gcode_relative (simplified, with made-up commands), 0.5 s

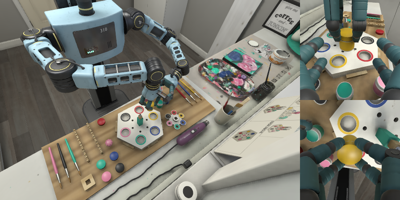R 480 75 124, 0 0 -100, 26 -97 0, 13, tips 19 -15 129, 19 14 129, -19 15 130, -19 -16 130. L 457 138 122, 25 -95 -21, -97 -26 0, 78, tips 19 47 131, 19 -47 131, -19 -47 131, -19 47 131. Base. Camera 789 -194 720, -44 38 -81, 57 82 7

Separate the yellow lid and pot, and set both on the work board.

T1 G91 G1 X-1.0 Y-0.7 Z0.1 A0.0 B0.0 C0.0 S0.0
T1 M100 (thumb) 0.0 -3.4 2.0
T1 M100 (index) 0.0 4.9 3.0
T1 M100 (middle) 0.0 4.5 3.3
T1 M100 (ring) 0.0 -4.2 2.4
T2 G91 G1 X12.8 Y-47.1 Z-0.1 A0.0 B0.0 C0.0 S77.5
